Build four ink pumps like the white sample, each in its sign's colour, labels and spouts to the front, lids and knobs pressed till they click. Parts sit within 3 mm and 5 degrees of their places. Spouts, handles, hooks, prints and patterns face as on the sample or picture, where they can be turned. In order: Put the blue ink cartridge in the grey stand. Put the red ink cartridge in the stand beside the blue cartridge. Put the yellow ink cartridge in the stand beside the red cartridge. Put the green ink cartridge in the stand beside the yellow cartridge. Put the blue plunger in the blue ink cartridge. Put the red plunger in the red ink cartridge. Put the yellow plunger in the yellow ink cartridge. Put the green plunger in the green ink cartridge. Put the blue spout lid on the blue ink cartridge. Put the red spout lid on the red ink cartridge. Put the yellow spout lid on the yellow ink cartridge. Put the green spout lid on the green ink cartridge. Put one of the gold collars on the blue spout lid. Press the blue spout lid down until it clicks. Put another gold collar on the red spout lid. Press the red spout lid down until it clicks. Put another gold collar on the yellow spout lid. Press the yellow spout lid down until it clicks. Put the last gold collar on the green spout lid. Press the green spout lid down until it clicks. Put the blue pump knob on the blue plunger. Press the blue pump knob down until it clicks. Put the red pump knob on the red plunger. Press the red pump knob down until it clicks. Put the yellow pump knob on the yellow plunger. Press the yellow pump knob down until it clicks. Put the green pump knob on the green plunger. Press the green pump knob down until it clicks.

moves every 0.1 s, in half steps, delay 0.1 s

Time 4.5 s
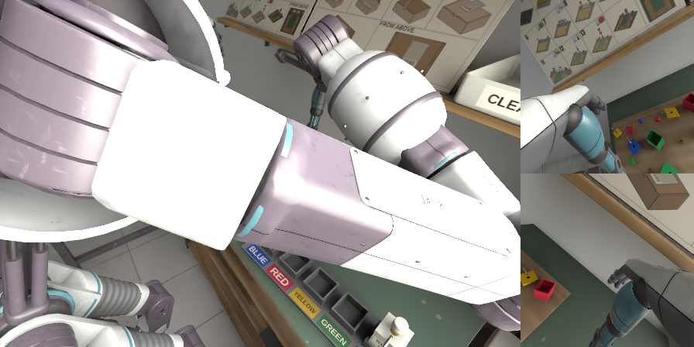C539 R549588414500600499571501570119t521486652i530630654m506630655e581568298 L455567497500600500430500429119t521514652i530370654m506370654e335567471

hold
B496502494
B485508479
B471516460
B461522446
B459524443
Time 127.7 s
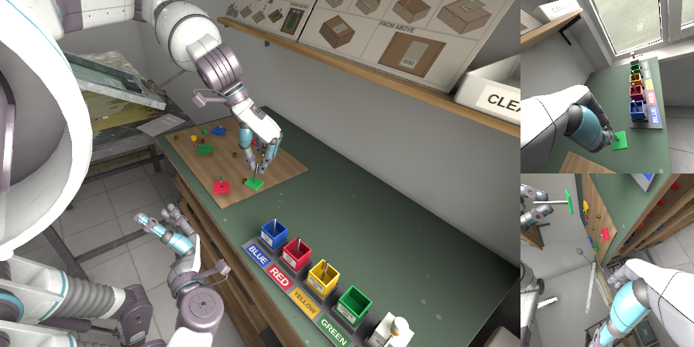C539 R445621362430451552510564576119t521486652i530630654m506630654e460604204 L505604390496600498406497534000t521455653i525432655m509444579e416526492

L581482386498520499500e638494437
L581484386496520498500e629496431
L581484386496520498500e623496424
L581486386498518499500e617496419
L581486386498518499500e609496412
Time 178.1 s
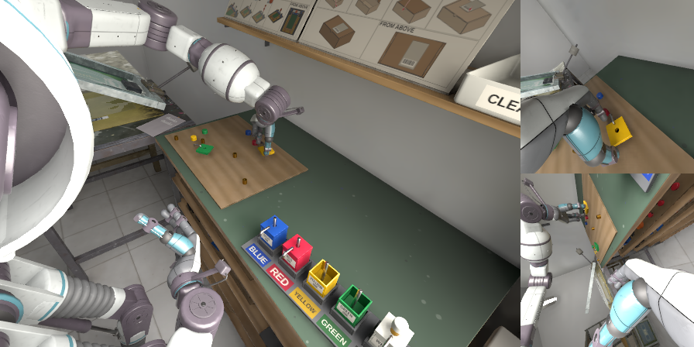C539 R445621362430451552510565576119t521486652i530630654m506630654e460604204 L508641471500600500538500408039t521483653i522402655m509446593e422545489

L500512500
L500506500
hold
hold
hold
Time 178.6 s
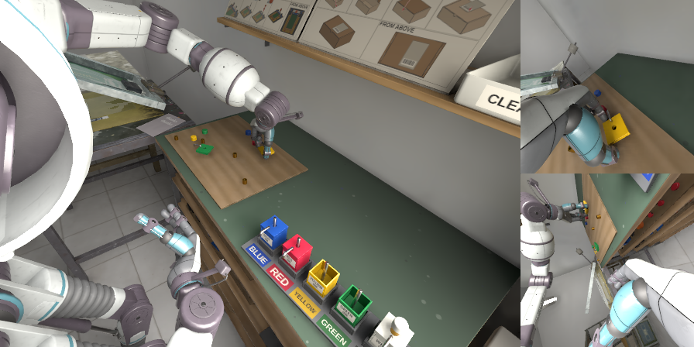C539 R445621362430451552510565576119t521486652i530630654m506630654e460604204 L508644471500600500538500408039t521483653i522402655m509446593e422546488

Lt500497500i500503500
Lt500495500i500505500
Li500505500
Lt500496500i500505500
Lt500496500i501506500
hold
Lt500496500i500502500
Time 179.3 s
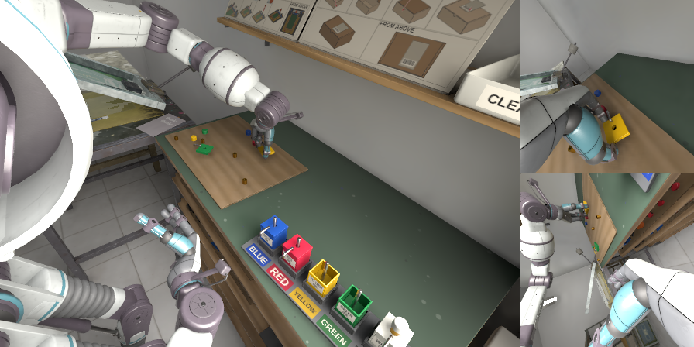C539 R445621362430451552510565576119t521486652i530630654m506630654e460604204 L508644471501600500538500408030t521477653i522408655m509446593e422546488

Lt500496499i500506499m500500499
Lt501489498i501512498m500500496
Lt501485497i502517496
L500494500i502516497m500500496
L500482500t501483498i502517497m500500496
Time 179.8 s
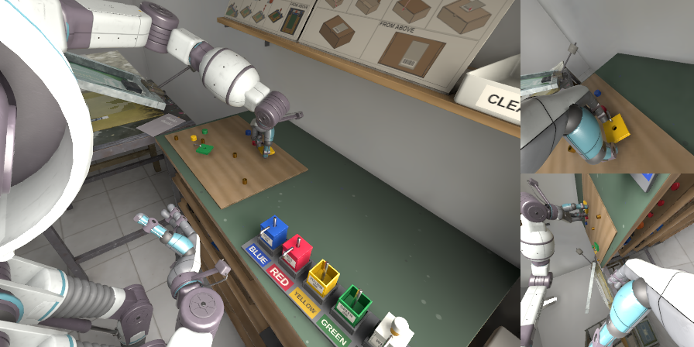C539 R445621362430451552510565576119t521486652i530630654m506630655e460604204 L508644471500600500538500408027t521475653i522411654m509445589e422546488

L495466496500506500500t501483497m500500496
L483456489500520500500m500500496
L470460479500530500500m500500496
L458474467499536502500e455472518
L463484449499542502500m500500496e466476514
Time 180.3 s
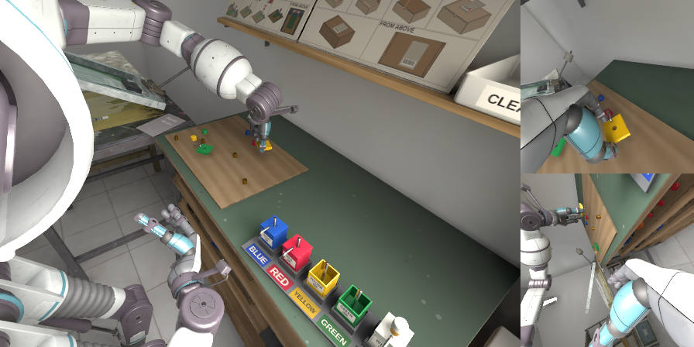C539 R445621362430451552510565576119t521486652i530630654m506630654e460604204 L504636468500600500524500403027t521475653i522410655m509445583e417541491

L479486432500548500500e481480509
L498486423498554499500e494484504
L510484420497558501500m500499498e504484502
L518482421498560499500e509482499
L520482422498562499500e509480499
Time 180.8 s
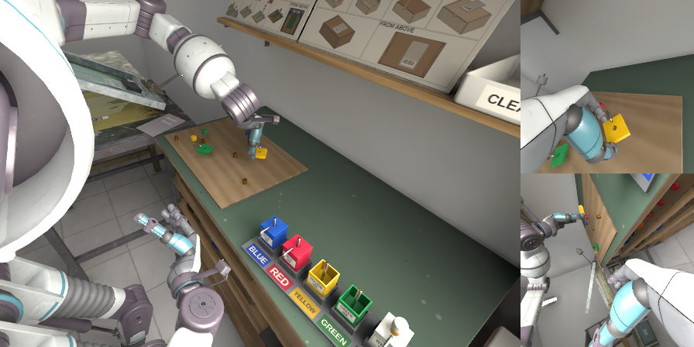C539 R445621362430451552510565576119t521486652i530630654m506630655e460604204 L501632451500600500480500402027t521475653i522410655m509445579e413536493

L520482426498562499500e507480499
L521482431498560499500e504478500
L522484433498560499500e504480500
L524484434498562499500e504478500
L525484437498562499500e504478500
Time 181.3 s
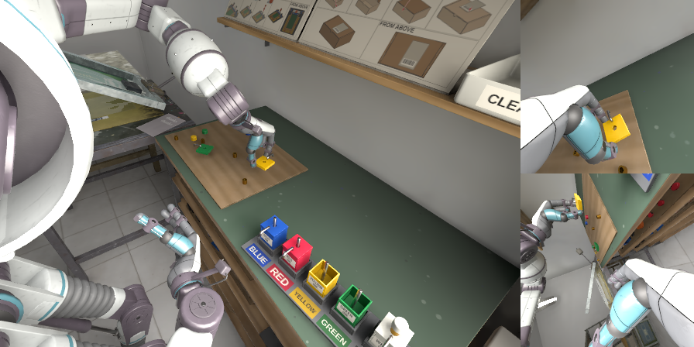C539 R445621362430451552510565576119t521486652i530630654m506630654e460604204 L506628433500600500433500426027t521475653i522410655m509444578e416531492

L525484437498562499500e504476500
L524484438498560499500e506474500
L524484438496560498500e510472498
L523484440496562498500e513470495
L525484441498562499500e518466494
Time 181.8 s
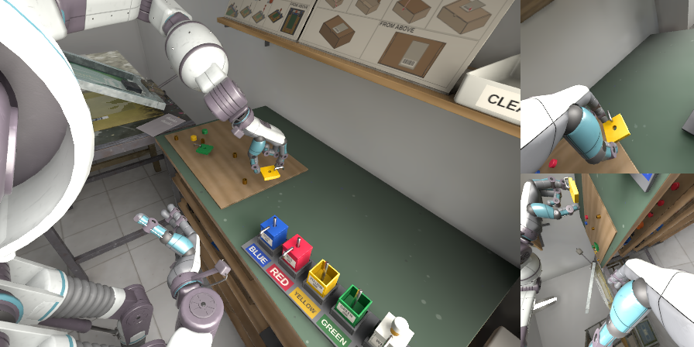C539 R445621362430451552510565576119t521486652i530630654m506630655e460604204 L512624417500600500405500470027t521475653i522410655m509444578e419525492

L526484444498562499500e525460491
L525486441497560501500e536452487
L525484441496560500500e543446481
L525482441498560499500e552436474
L524484443498560499500e563424464
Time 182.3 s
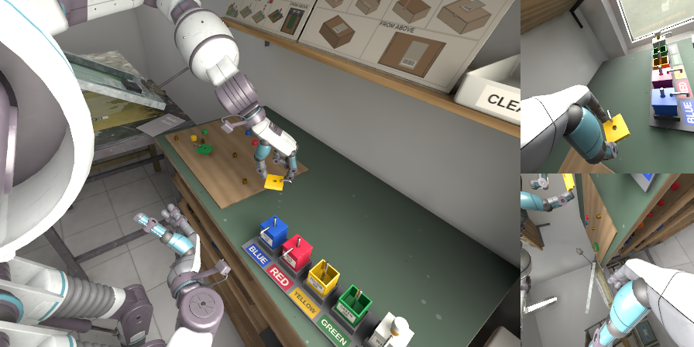C539 R445621362430451552510565576119t521486652i530630654m506630655e460604204 L518620402500600500403500523027t521475653i522410655m509444578e427514489

L525484441497562501500e578408448
L525484446497558501500e579412442
L522486453497548501500e574420438
L520488458497542501500e573414429
L515488465497536501500e574406416
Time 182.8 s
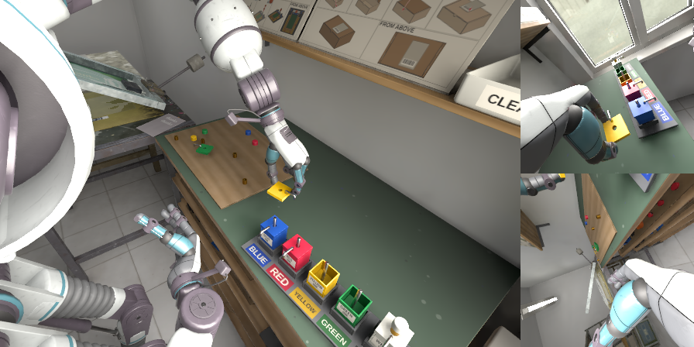C539 R445621362430451552510564576119t521486652i530630654m506630655e460604204 L523616387500600500427500569027t521475653i522410655m509444578e448490474

L514494473500526500500e563422423
L515494480501518498500e528476469
L510494482500516500500
L502504486499516502500
L505492489498518499500
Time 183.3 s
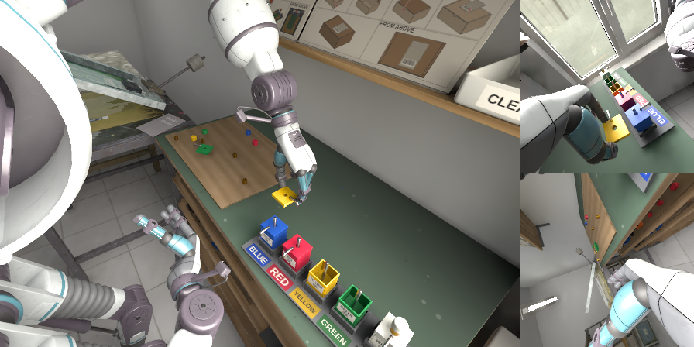C539 R445621361430451552510565576119t521486652i530630654m506630655e460604204 L525616381499600500440500580027t521475653i522410655m509444578e455485466

L507494483498518499500
L509496473499522502500
L516490457500538500500
L520486441500554500500t502484497e530598495
L524486434498562499500e546600478
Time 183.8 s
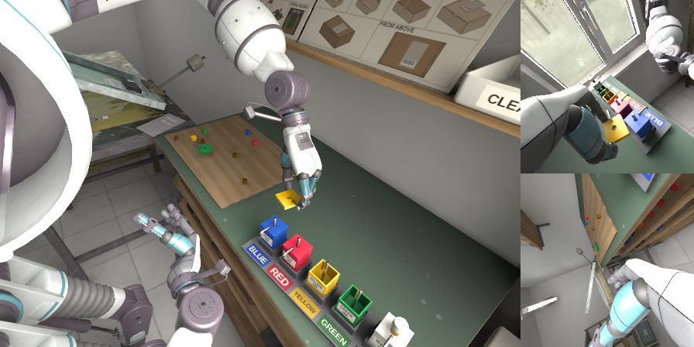C539 R445621362430451552511565576119t521486652i530630654m506630654e460604204 L528613373500600500466500594027t521475653i522410655m509444578e454509473

L527482431498562499500e558580461
L527484431500560500500e566564447
L529484427500560500500e576546432
L527486425500562500500e582536420
L529490421500562500500e582530409
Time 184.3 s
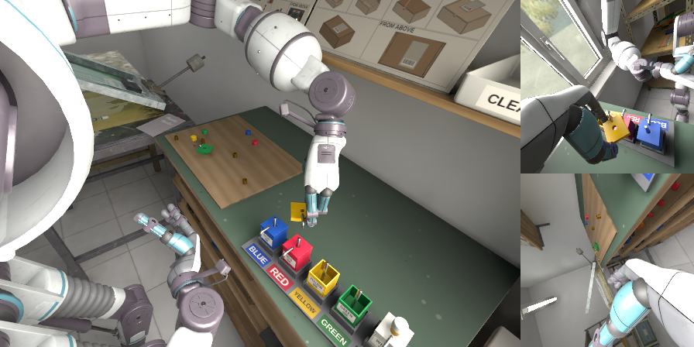C539 R445621362430451552510565576119t521486652i530630654m506630654e460604204 L535609356500600499519501598027t522475653i522410655m509444578e471524460

L530488419500560500500e582522398
L531494416500558500500e580520388
L529502417500556500500e574524386
L528510423501550498500e561540391
L521526440503540499500e543560409
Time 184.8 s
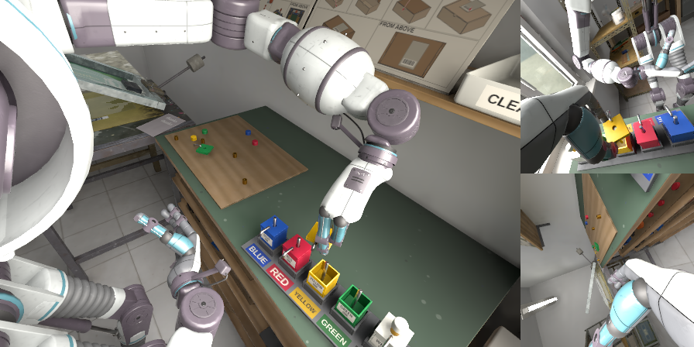C539 R445621362430451552510564576119t521486652i530630654m506630654e460604204 L542608336499600498564502577027t522475653i522410655m509444578e489531433

L515532461503528499500e524562432
L508530482501518498500e510550461
L502522494501510498500e503532484
Le500516496
hold
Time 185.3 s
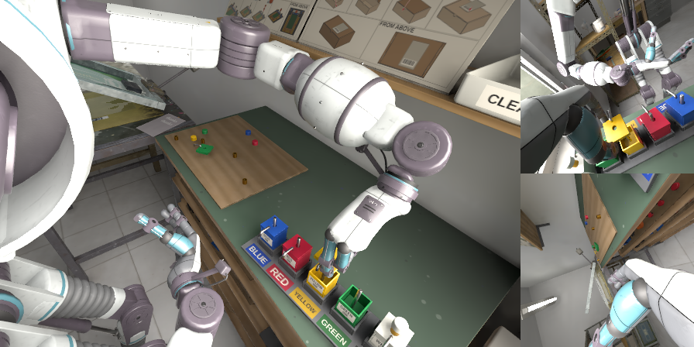C539 R445621362430451552510565576119t521486652i530630654m506630654e460604204 L544614330499600499575501566027t522475653i522410655m509444578e493543423

hold
hold
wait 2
L499502502
L499504502502500501500e499512497
L498508504504502502500e498520495
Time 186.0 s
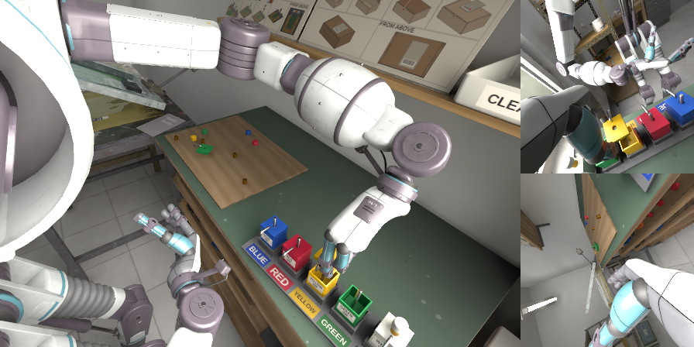C539 R445621362430451552510565576119t521486652i530630654m506630655e460604204 L544614331500600499575501566027t522475653i522410655m509444578e492543423

L497508501e498524495
L497508501e497524497
L500510500503500499500e494526498
L500512500e495528496
L500514500e495530496
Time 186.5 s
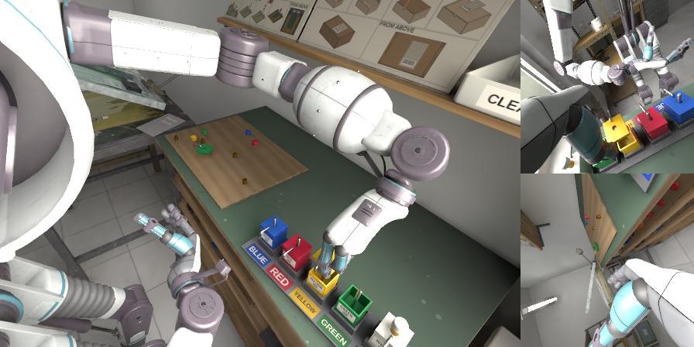C539 R445621362430451552510565576119t521486652i530630654m506630655e460604204 L544616331499600501575500566027t522475653i522410655m509444578e492548423

L500512500e494524498
L500512500
L500510500
L500512500
L500512500
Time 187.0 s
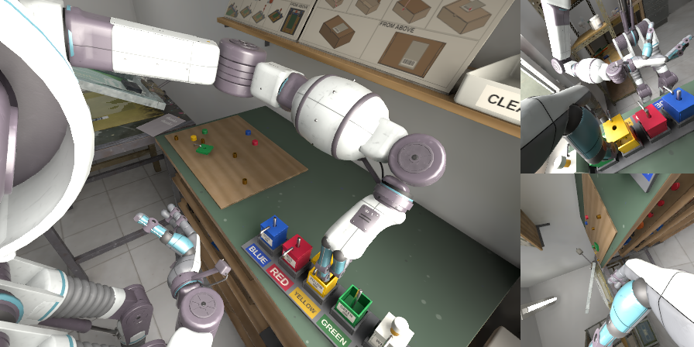C539 R445621362430451552510565576119t521486652i530630654m506630654e460604204 L544619331499600502575499566027t522475653i522410655m509444578e491553422

L500512500
L500512500
L500512500
L500512500
L500512500
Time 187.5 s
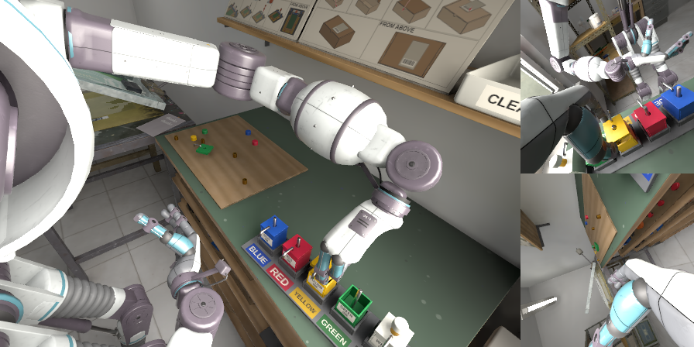C539 R445621362430451552510565576119t521486652i530630654m506630655e460604204 L544622331499600502575499566027t522475653i522410655m509444578e490555421

L500512500
L500512500
L500510500
L500506500
hold
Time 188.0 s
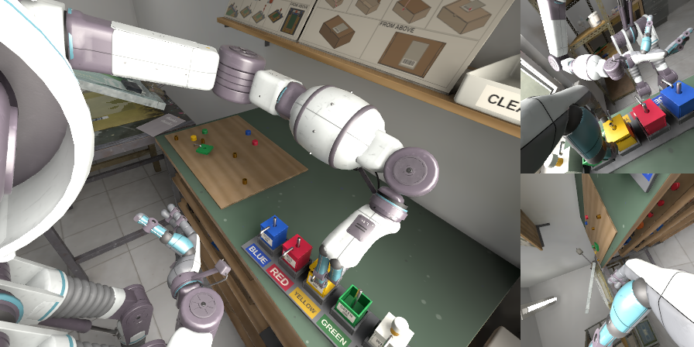C539 R445621362430451552510565576119t521486652i530630654m506630654e460604204 L544625331499600502576499566027t522475653i522410655m509444578e490557421

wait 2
L500502500497500501500
hold
L500502500
L499502497
L499506497
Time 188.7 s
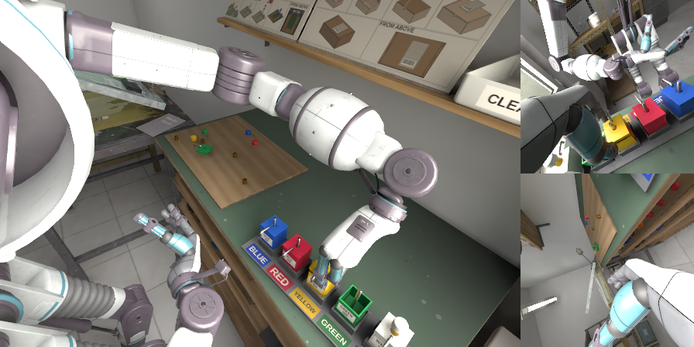C539 R445621362430451552510565576119t521486652i530630654m506630654e460604204 L544626331499600501576500566027t522475653i522410655m509444578e490557421

L500510500
L500510500
L500510500
L500500500
hold
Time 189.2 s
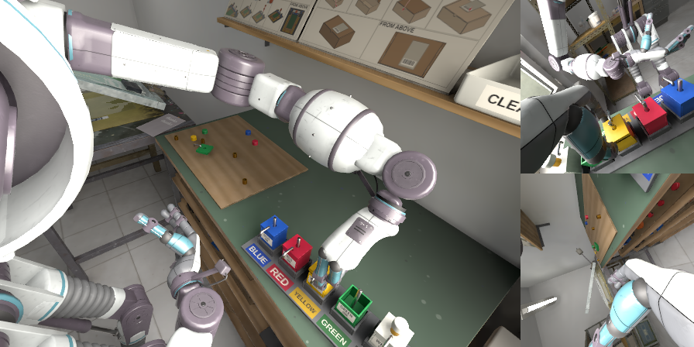C539 R445621362430451552511565576119t521486652i530630654m506630655e460604204 L544627331499600500575501566028t522475653i522411655m509444578e490558420

hold
hold
hold
hold
L502496501
L500494500
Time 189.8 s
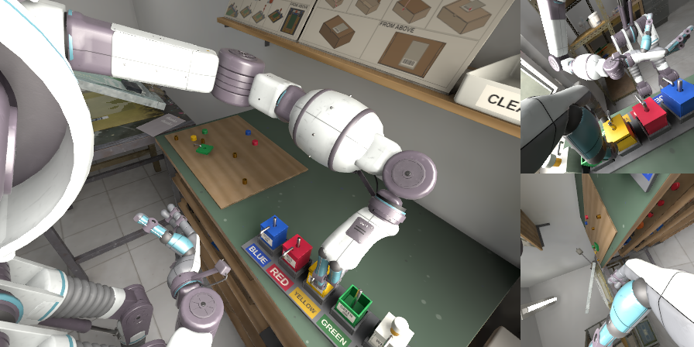C539 R445621362430451552510565576119t521486652i530630654m506630655e460604204 L544627331499600501575500566028t522475653i522411655m509444578e490558420

L500494500
hold
hold
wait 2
L500500500502502501500
hold
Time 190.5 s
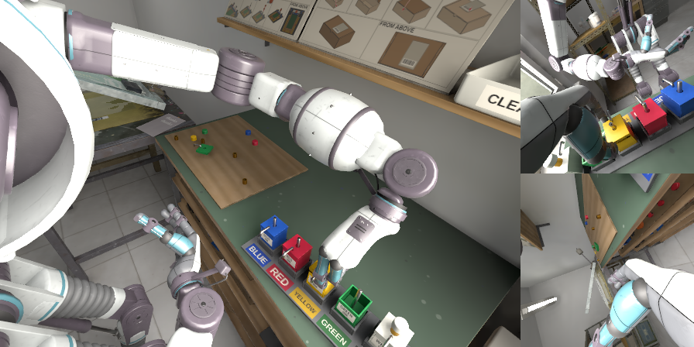C539 R445621362430451552510565576119t521486652i530630654m506630654e460604204 L544626331499600501576500566028t522475653i522411655m509444578e490558420

L500504500
L499508502
L499512502
L500510500
hold
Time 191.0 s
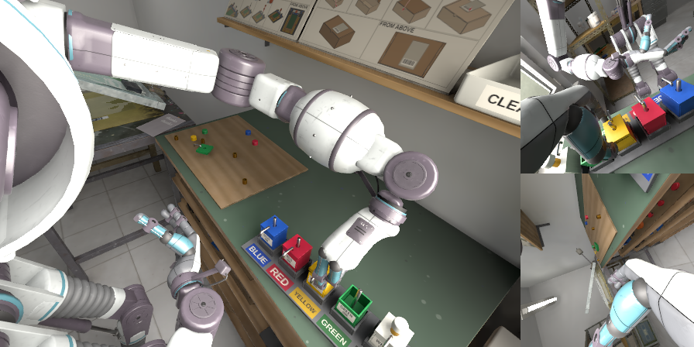C539 R445621362430451552510565576119t521486652i530630654m506630655e460604204 L544628331499600502576500565028t522475653i522411655m509444578e490559420

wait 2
Lt501488498i502512498
Lt500496499i500504499
Lt500501500i500499500
hold
Lt500501500i500499500
hold
Lt500503500i499497500
Lt500507500i499493500m500501504
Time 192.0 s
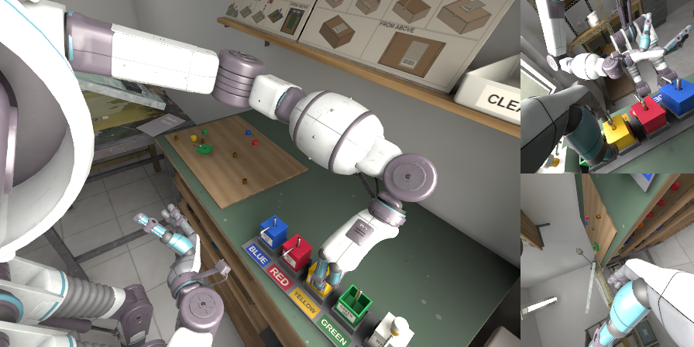C539 R445621362430451552510565576119t521486652i530630654m506630655e460604204 L544628331499600502576500565032t521478653i522408655m509444578e490559420

Lt500506500i500493500m500501507
Lt500503500i500496500m500500507
Lm500500508
Lt500499500m500500507
Lm500501506
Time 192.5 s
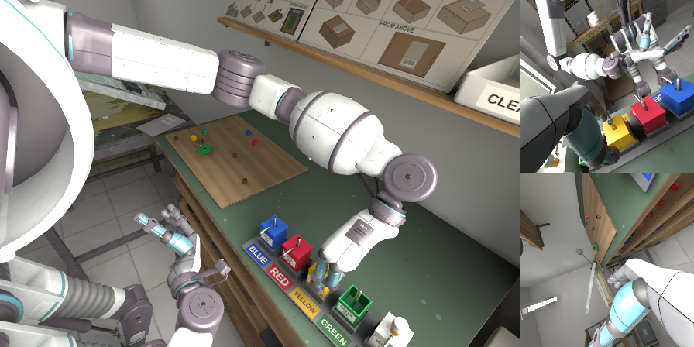C539 R445621362430451552510565576119t521486652i530630654m506630655e460604204 L544628331499600502576500565039t521483653i521402655m509445588e490559420

L500490500
L500474500
L500452500m500500501
L498438504500498500500e504466517
L488436519500492500500e494464539
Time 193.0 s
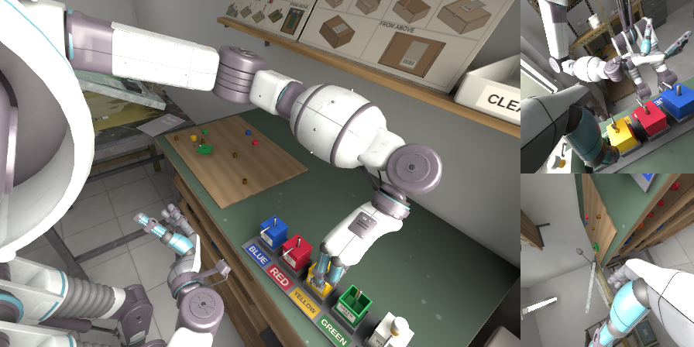C539 R445621362430451552510565576119t521486652i530630654m506630655e460604204 L544622331499600502576500565038t521482653i521402655m509446592e490557420

L477442540500484500500e479472565
L457460571500476500500e453488600
L444472596500470500500e430494625
L433488613497464501500e407500639
L428498619497458501500e391504640
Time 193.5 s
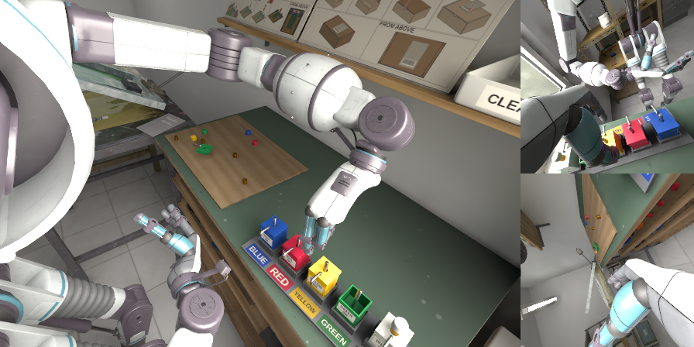C539 R445621362430451552511565576119t521486652i530630654m506630655e460604204 L535610346500600502563498578038t521482653i521402655m509446593e482551439

L425506620499456502500e376506634
L424510618499454502500e366506626
L427510617500450500500e358500616
L426514619500448500500e347498605
L428512619500448500500e339494593
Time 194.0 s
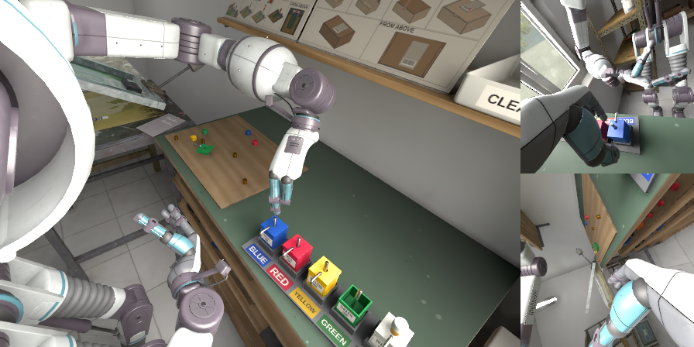C539 R445621362430451552511565576119t521486652i530630654m506630654e460604204 L514612378500600502523498597038t521482653i521402655m509446593e443551477

L428510619498448499500e334488580
L427514617497446501500e330488567
L429512617500444500500e327482555
L429512617500444500500e327480540
L427512617500446500500e326476526
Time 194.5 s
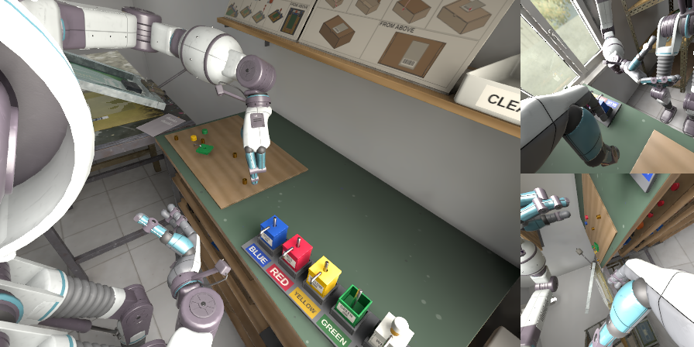C539 R445621362430451552511565576119t521486652i530630654m506630655e460604204 L496615408500600501475499597038t521482653i521402655m509446593e400547493

L427514617500446500500e329472514
L427512617500446500500e336468502
L427514617500448500500e344466493
L427512617500450500500e353464483
L429514617500450500500e362462476
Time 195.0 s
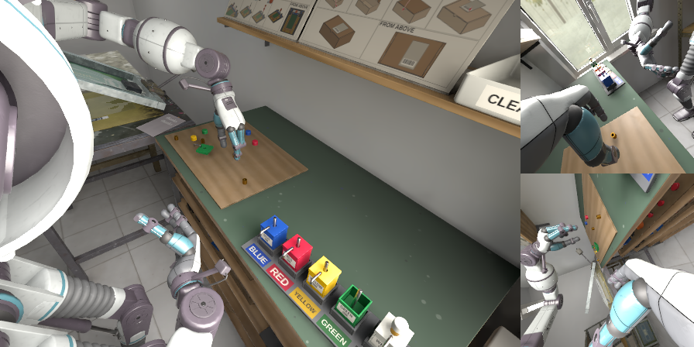C539 R445621362430451552511565576119t521486652i530630654m506630655e460604204 L480618434500600500438500579038t521482653i521402655m509446593e367541494

L429514617500452500500
L429520617502456501500
L429524616502458501500
L434534605502464501500
L442538591501470498500
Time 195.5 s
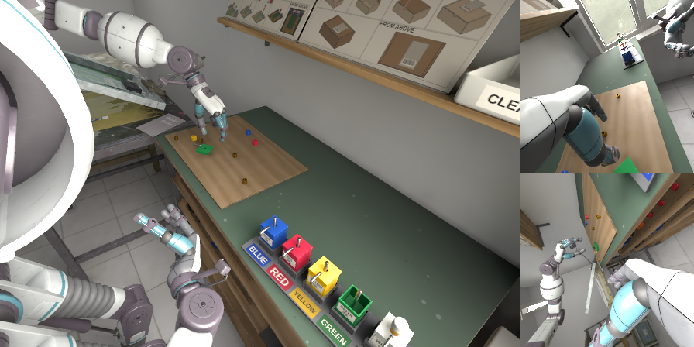C539 R445621362430451552511565576119t521486652i530630654m506630655e460604204 L460624466500600500411500546038t521482653i521402655m509446593e333531486

L459546567501476498500
L472546547502482501500
L486540522502490501500
L494528508502494501500
L500514500
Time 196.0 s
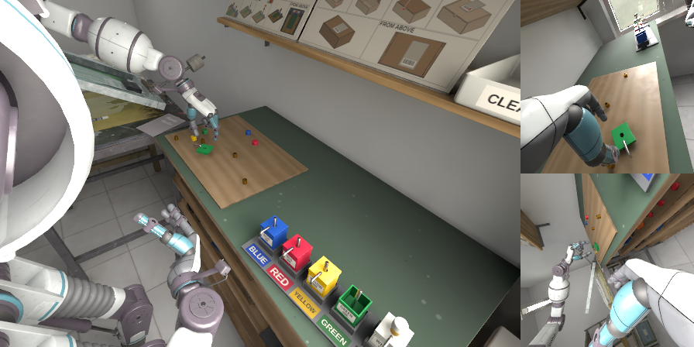C539 R445621362430451552510565576119t521486652i530630654m506630654e460604204 L454634477500600500406500533038t521482653i521402655m509446593e329530483

hold
hold
L502508501
L501516503
L501528503
L501536503498500499500
